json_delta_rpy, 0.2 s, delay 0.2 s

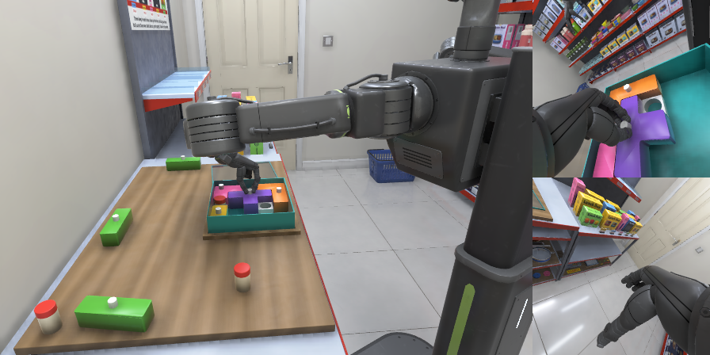R 417 -336 242, 0 0 -100, 100 0 0, 81, tips 13 -10 103, 18 89 104, 3 90 105, -11 90 102, -24 88 86. L 418 322 73, -6 -3 -100, -5 100 -3, 6, tips 12 -28 104, 21 -47 105, 5 -48 105, -8 -36 47, -18 -35 43. Base. Camera -367 704 490, 80 -45 -40, -49 -87 -2

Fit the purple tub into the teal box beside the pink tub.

{"left": {"grip": 0.18, "thumb": {"thumb_x": 0.1, "thumb_y": 1.8, "thumb_z": 0.2}, "index": {"index_x": 0.2, "index_y": -2.8, "index_z": 0.1}, "middle": {"middle_x": 0.0, "middle_y": -1.9, "middle_z": 0.2}}}
